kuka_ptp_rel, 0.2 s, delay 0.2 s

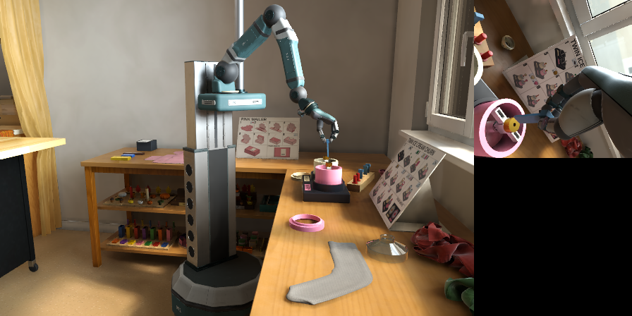R joints -20 42 124 -32 -31, 548 172 1001, 31 -22 -93, 72 69 8, 7, tips 16 34 124, 22 55 126, 4 57 125. Torso joints 815. Base. Camera 1545 -1090 1224, -78 60 -19, 61 79 -1

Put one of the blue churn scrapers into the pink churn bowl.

PTP_REL {A1 0.66, A2 0.35, A3 -0.80, A4 0.39, A5 -0.06}
GRIP(0.0)
